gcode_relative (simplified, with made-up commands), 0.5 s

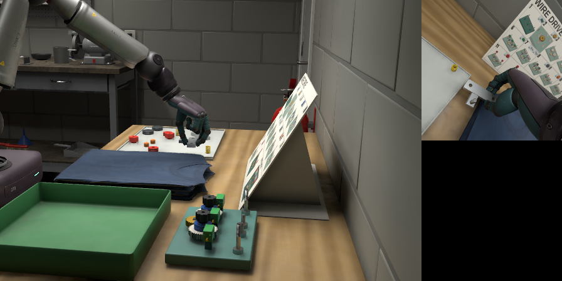R 530 271 76, 0 0 -100, 100 8 0, 19, tips 15 29 124, 24 63 125, 7 63 125, -10 41 57, -21 40 52. Base. Camera 733 -1094 412, -11 97 -24, 99 11 2

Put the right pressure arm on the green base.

G91 G1 X40.2 Y-133.6 Z16.3 A0.0 B0.1 C-1.4 S4.2
M100 (thumb) 1.2 0.3 0.4
M100 (little) -0.6 1.6 -1.4
